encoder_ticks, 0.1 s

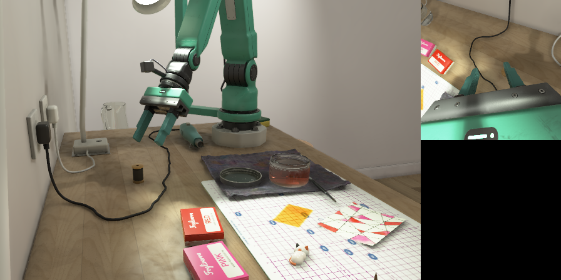R joints 4 9 140 -11 3, 429 -28 824, 67 -4 -74, -10 -99 -3, 55. Camera 1074 473 1051, -85 -45 -28, -47 88 0
2090,2153,3640,1918,2081,55

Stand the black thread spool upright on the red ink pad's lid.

2131,2229,3653,1799,2049,55
